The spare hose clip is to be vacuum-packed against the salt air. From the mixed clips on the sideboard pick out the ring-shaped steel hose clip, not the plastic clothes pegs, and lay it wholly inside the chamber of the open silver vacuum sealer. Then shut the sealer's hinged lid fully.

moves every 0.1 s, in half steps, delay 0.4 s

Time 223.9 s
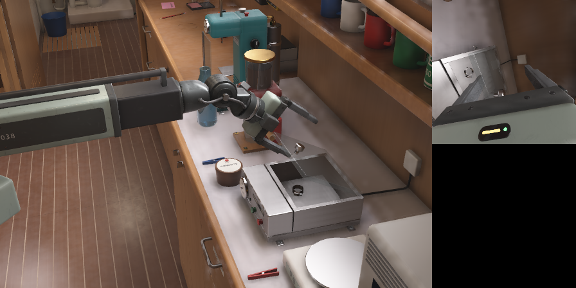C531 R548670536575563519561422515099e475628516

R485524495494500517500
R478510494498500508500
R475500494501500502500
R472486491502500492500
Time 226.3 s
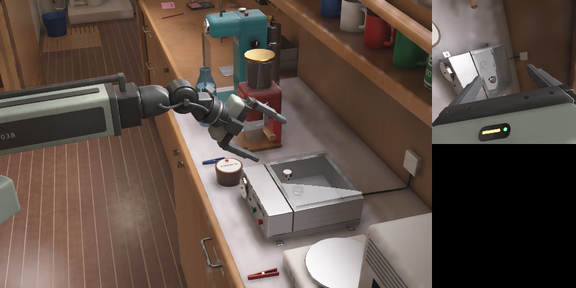C531 R528667531579558520556418514110e452628510

done
